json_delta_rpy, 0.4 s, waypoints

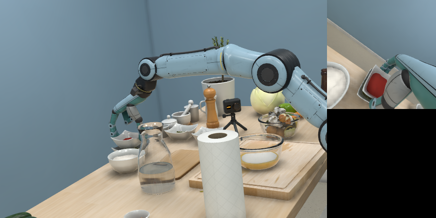R 188 -885 75, 1 1 -100, 2 -100 -1, 86, tips 19 5 148, 28 109 149, 8 109 149, -12 51 67, -26 50 61. Camera 1554 125 557, -82 -52 -23, -50 86 -12

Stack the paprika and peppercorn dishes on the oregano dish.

{"arm": {"position": {"x": 0.2, "y": 0.6, "z": -10.3}, "rotation": {"roll": -0.2, "pitch": 0.0, "yaw": -0.1}, "grip": 0.63, "thumb": {"thumb_x": 1.0, "thumb_y": 16.8, "thumb_z": -0.4}, "index": {"index_x": -1.0, "index_y": -8.3, "index_z": 0.2}, "middle": {"middle_x": -0.3, "middle_y": -7.8, "middle_z": -0.9}, "ring": {"ring_x": -0.1, "ring_y": 0.3, "ring_z": -0.1}, "little": {"little_x": 0.8, "little_y": -0.8, "little_z": 0.6}}}
